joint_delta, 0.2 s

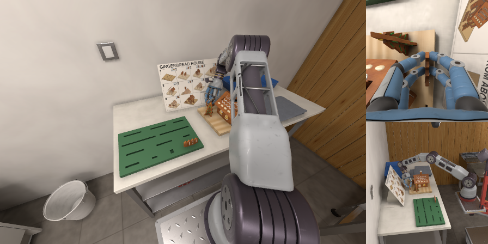R joints 30 60 57 12 89 -35, 863 -272 62, -25 39 -89, 97 8 -24, 3, tips 19 -8 147, 18 11 147, -18 9 147, -18 -10 146. Torso joints 406. Base. Camera 290 159 531, 67 -27 -69, -38 -93 0

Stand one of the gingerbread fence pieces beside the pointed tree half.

R505479541502466492497t500510496i500486494m500488495r500514494 B500500500
